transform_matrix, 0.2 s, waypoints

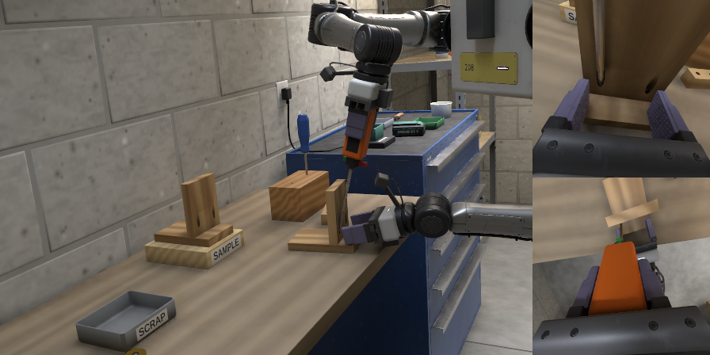R 489 116 265, 20 -17 -96, -73 -69 -3, 42. L 497 73 40, 76 -62 -21, -63 -77 0, 74. Base. Camera 1028 1216 471, -28 -93 -23, -95 31 -10
right matrix: 0.657 -0.727 0.200 0.489 -0.707 -0.686 -0.171 0.116 0.262 -0.029 -0.965 0.265; gripper: 0.042
left matrix: 0.159 -0.632 0.758 0.497 -0.131 -0.775 -0.619 0.073 0.979 0.000 -0.206 0.040; gripper: 0.074
base: 0.000 0.000 0.000

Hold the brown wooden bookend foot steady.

right matrix: 0.654 -0.731 0.196 0.489 -0.711 -0.682 -0.169 0.113 0.257 -0.029 -0.966 0.251; gripper: 0.032
left matrix: 0.191 -0.634 0.749 0.492 -0.155 -0.773 -0.615 0.072 0.969 0.002 -0.246 0.025
